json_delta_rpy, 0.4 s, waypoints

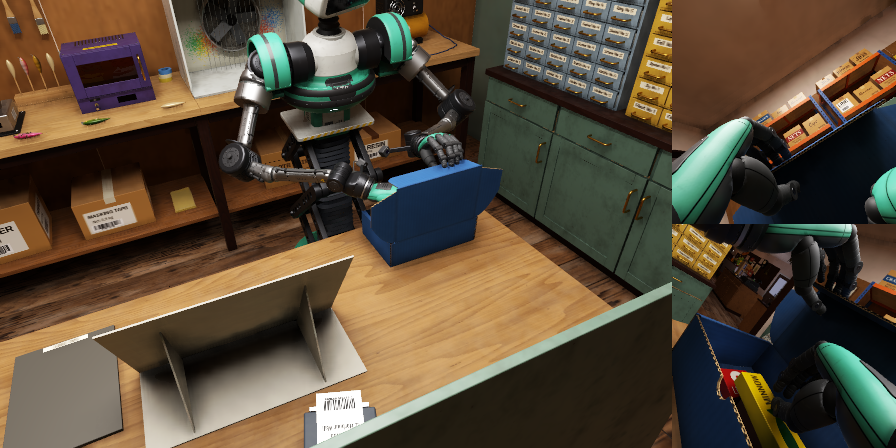R 587 -10 869, 38 41 -83, 56 61 56, 5, tips 15 37 123, 21 57 125, 4 57 125, -13 57 121, -28 59 109. L 618 45 1009, 93 -14 -33, -32 5 -94, 27, tips 15 -27 124, 21 -69 125, 4 -70 125, -12 -68 121, -27 -67 109. Base. Camera 1452 -563 1584, -76 29 -58, 40 92 -6

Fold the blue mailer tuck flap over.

{"right": {"position": {"x": -0.7, "y": 0.5, "z": -10.5}, "rotation": {"roll": -0.5, "pitch": 0.8, "yaw": 0.1}, "grip": 0.25, "thumb": {"thumb_x": 0.0, "thumb_y": -17.8, "thumb_z": 4.0}, "index": {"index_x": 0.1, "index_y": 0.2, "index_z": -0.1}, "middle": {"middle_x": 0.0, "middle_y": 0.1, "middle_z": 0.0}, "ring": {"ring_x": 0.0, "ring_y": -0.4, "ring_z": -0.1}, "little": {"little_x": 0.1, "little_y": 0.7, "little_z": 0.0}}, "left": {"position": {"x": 21.0, "y": 2.5, "z": -31.1}, "rotation": {"roll": -0.5, "pitch": -1.6, "yaw": 0.6}, "grip": 0.40, "thumb": {"thumb_x": 0.0, "thumb_y": 5.4, "thumb_z": 0.5}, "index": {"index_x": 0.0, "index_y": -5.9, "index_z": -1.0}, "middle": {"middle_x": 0.0, "middle_y": -4.5, "middle_z": -0.4}, "ring": {"ring_x": 0.0, "ring_y": -7.1, "ring_z": 0.6}, "little": {"little_x": -0.1, "little_y": -7.5, "little_z": 0.0}}}
